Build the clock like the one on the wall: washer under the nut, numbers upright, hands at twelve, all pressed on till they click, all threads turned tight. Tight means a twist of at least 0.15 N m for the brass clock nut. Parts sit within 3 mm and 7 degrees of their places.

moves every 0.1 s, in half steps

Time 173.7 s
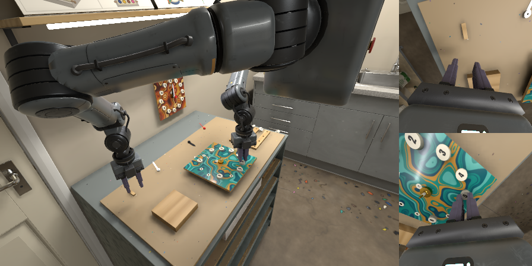C531 R541636423500600499599500516012e552541492 L434631382500600500585500553036e446515326

R519470562487488494500
R529490594481486495500
R537502612478484492500e631450593
R536508616477484494500e624448569
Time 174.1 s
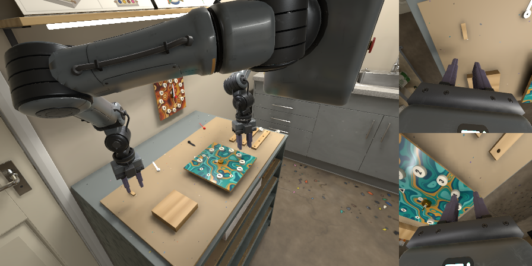C531 R547633441506599486597497526036e573532510 L434631382500600500585500553036e446515326

R533510613478484495500e614456551
R536510616478482495500e597462534
R536510616478482495500
R535508617478482495500
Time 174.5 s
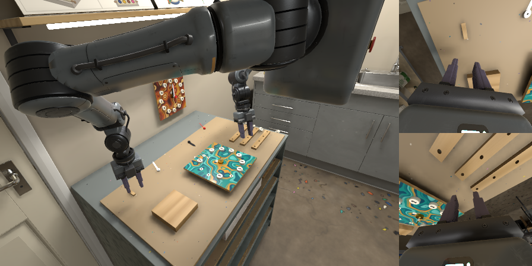C531 R554635467513595471592499538036e594523519 L434631382500600500585500553036e446515326

R536508616480482493500
R536508616480484493500
R535510615480484493500
R536508616480482493500
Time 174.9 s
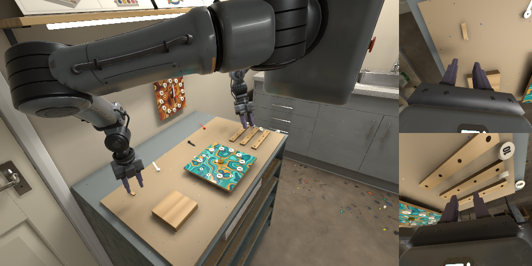C531 R563636493522588458587502549036e598521520 L434631382500600500585500553036e446515326

R536508613480482493500
R534510606480484493500
R529514578483486496500
R520516545488490498500
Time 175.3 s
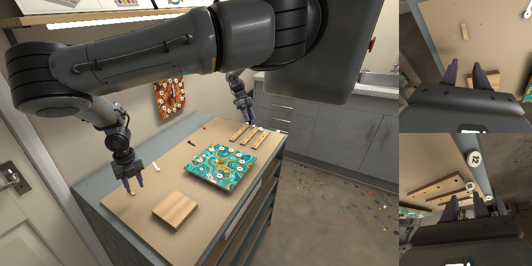C531 R570638514530580448581507558036e585525516 L434631382500600500585500553036e446515326

R513512519494494498500
hold
hold
hold
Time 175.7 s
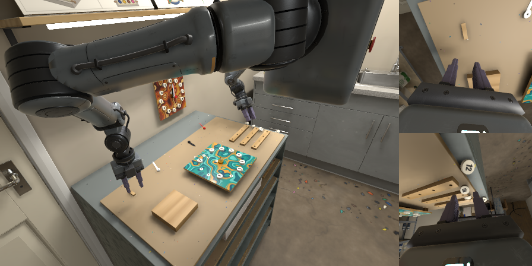C531 R571640517532578446579508560036e581528515 L434631382500600500585500553036e446515326

R506518489502500501500
R512532479503498503500
R515534476e523522498
R510526482e517526496
